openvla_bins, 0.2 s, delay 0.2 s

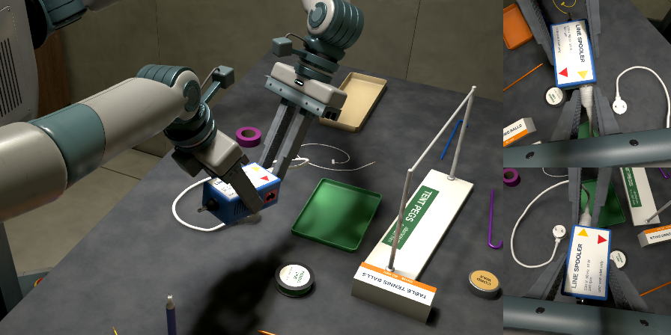R -20 40 1050, 34 52 78, 66 46 -59, 65. L 33 3 1104, -38 90 22, -67 -44 61, 22. Camera 820, 2 -80 -60

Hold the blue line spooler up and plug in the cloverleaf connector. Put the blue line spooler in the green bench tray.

128 128 128 128 128 128 109 129 128 129 129 130 126 0
